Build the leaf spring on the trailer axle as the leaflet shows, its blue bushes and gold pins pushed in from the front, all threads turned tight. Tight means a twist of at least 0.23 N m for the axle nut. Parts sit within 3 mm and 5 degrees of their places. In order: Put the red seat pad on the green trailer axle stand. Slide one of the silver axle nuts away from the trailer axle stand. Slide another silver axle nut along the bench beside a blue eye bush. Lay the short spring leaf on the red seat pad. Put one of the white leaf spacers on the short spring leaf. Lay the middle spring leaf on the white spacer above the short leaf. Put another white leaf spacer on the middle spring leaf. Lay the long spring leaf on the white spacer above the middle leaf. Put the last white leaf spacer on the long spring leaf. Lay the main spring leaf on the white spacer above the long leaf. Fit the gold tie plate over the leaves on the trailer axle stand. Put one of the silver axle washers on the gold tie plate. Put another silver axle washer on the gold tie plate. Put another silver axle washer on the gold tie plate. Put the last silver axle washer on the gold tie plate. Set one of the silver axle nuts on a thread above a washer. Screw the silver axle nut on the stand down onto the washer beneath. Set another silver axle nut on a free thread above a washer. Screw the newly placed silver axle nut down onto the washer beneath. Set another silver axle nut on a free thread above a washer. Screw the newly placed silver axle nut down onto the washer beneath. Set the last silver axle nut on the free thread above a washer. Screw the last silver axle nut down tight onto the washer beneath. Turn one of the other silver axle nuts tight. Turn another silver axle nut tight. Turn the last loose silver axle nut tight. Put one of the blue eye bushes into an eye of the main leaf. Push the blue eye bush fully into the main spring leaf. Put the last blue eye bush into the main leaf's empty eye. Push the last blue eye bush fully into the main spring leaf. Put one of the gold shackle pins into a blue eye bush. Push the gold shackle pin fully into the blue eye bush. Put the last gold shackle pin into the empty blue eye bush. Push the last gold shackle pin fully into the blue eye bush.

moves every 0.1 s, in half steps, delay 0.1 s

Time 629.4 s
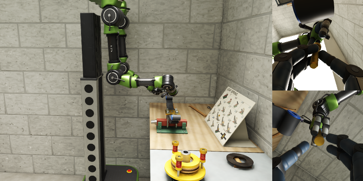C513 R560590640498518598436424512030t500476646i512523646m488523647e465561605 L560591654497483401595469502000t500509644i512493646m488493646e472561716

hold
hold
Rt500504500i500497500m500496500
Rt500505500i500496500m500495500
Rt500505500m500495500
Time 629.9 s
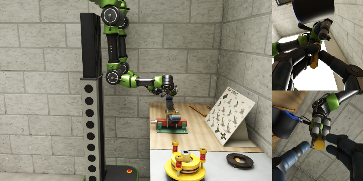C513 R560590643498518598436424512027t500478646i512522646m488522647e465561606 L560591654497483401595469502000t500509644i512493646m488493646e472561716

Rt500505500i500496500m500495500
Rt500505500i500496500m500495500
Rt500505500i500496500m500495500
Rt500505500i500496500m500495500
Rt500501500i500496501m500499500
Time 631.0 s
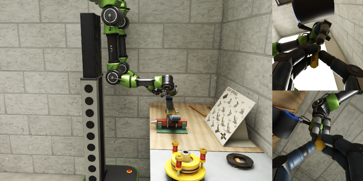C513 R560590643498518598436425512009t500489644i512515646m488514646e465561606 L560591654497483401595469502000t500509644i512493646m488493646e472561716

hold
hold
Lt500496498i500503499m500503499
Lt500502500i500497500m500497500
Lt500510501i500489501m500489501
Lt500512502i500487501m500487501
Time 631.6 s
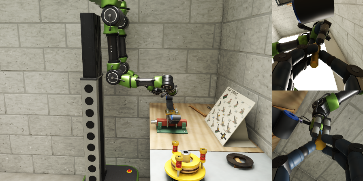C513 R560590643498518598436424512008t500489644i512515646m488514646e465561606 L560591654497483401595469502001t500510644i512492646m488492646e472561716

Lt500510501i500487501m500488501
Li500493500m500494500
Rt500514494i500486495m500484494 Li500498500
Ri500486494
R498498500
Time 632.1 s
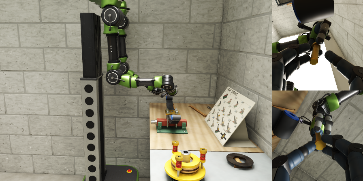C513 R560591643498518598436424513009t500489644i512515646m488514647e465561606 L560591654497483401595469502025t500522645i512479647m488480646e472561716

R498498498m500484493
R499496492 L497500508
R498494484 L498502520
R498492468502504504500 L498504532
R494490447505510511500 L501506544
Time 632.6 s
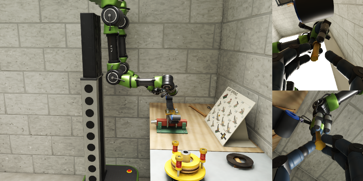C513 R560590641498518598436424513009t500488644i512515646m488514647e465561606 L560592655497483401595469502025t500522645i512479647m488480646e471561716

R488488416509522523500 L501506544
R477486385516538538500 L500506538
R460488360524554551500t500516493i500485494m500483493 L497502524
R441494350529564560500t500518491i500483493m500481492 L497500512
R423502350535570561500t500521490i500482492m500480491
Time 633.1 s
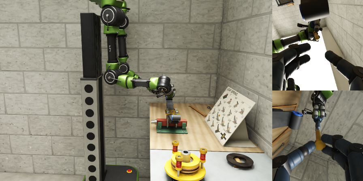C513 R557588620518510598458411517009t500488644i512515646m488513647e462561606 L560593663497483401595469502025t500522645i512479647m488480646e472561716

R408510354539574561500t500522489i500481491m500479490
R399520361544578555500
R395528367547580550500
R394538373547582544500
R398546373548584538500
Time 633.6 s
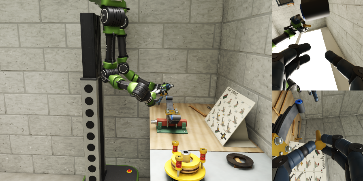C513 R539591589566501575503400498008t500489644i512514646m488513646e455560616 L560593663497483401595469502025t500522645i512479647m488480646e473561716

R408556372549586530500
R427562367548590524500
R456566364542588517500
R492564364537582510500
R516554381528566505500
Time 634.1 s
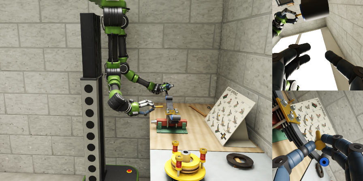C513 R525603560597500522509409460008t500489644i512514646m488513646e461560622 L560593663497483401595469502025t500522645i512479647m488480646e473561716

R527540409518548502500
R523524442508528501500
R513510471
R505502491
hold
